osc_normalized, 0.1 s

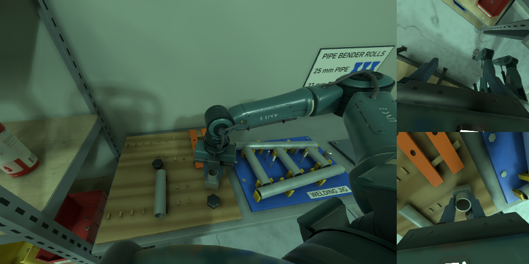R 358 -197 64, 0 0 -100, -56 -83 0, 33. L 201 421 175, 0 0 -100, 8 -100 0, 110. Base. Head -24 40. Camera 107 -34 488, 70 -31 -64, -41 -91 0

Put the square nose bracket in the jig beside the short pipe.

[-0.001, 0.000, 0.056, 0.000, 0.000, 0.000, 0.56, 0.000, 0.000, 0.000, 0.000, 0.000, 0.000, -1.00, 0.000, 0.000, 0.000, 0.000, 0.000]
